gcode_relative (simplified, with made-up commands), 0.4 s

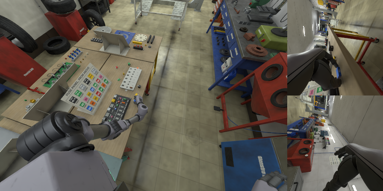R 508 -376 1269, 72 -62 -30, 67 53 52, 96, tips 15 -12 123, 26 105 124, 5 106 125, -16 106 122, -40 102 103. L 416 453 855, -30 64 -70, -83 -54 -14, 19, tips 13 -22 124, 22 -69 125, 5 -43 74, -11 -40 66, -27 -38 59. Base. Camera 201 51 1763, 31 38 -87, 78 -63 0

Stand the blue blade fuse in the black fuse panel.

T2 G91 G1 X0.0 Y0.0 Z0.0 A0.0 B0.0 C0.0 S10.0
T2 M100 (thumb) -0.1 -2.6 0.0
T2 M100 (index) 0.5 4.7 0.3
